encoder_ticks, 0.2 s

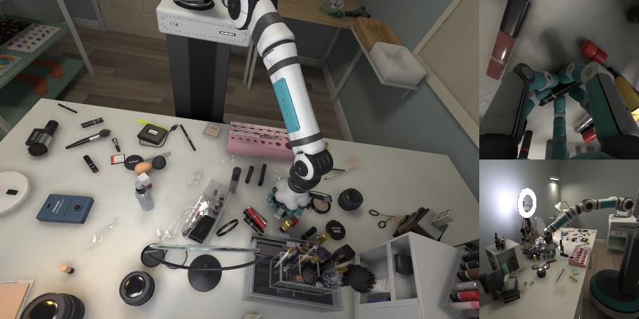R joints -32 81 44 0 55 98, 661 379 13, 0 0 -100, 42 -91 0, 24, tips 0 -15 143, 16 -10 143, 12 18 145, -13 19 145, -15 -9 144. Torso joints 720. Base. Camera 973 160 661, -60 9 -80, -4 99 14
1682,2967,2549,2048,2674,3158,24,0,-15,143,16,-10,143,12,18,145,-13,19,145,-15,-9,144,720,0,0,2048

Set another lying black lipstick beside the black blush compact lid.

1682,2955,2559,2050,2676,3156,9,0,-15,143,12,-4,141,8,11,141,-8,12,141,-12,-4,141,720,0,0,2048
